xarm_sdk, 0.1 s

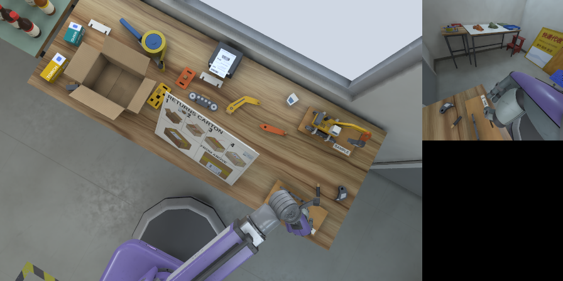R 506 -330 303, 41 -30 -86, -77 -62 -15, 17, tips 15 32 122, 23 64 123, 6 63 123, -9 31 78, -18 32 70. Base. Camera 487 42 1416, 10 4 -99, 45 -89 1
arm.set_servo_cartesian([506.4, -330.4, 303.2, -169.9, -29.1, -55.8])
arm.set_gripper_position(157)
arm.move_thumb(15.3, 31.5, 121.6)
arm.move_index(23.3, 63.9, 122.9)
arm.move_middle(6.4, 63.4, 122.9)
arm.move_ring(-8.6, 31.1, 78.5)
arm.move_little(-18.3, 32.3, 70.3)
base.move(0.0, 0.0, 0.0)

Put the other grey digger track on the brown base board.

arm.set_servo_cartesian([506.4, -330.4, 303.1, -169.9, -29.1, -55.8])
arm.set_gripper_position(259)
arm.move_thumb(14.3, 19.5, 124.7)
arm.move_index(22.3, 78.9, 123.9)
arm.move_middle(5.4, 55.4, 117.9)
arm.move_ring(-8.6, 31.0, 78.1)
arm.move_little(-17.9, 32.9, 70.8)
base.move(-0.1, 0.0, 0.0)
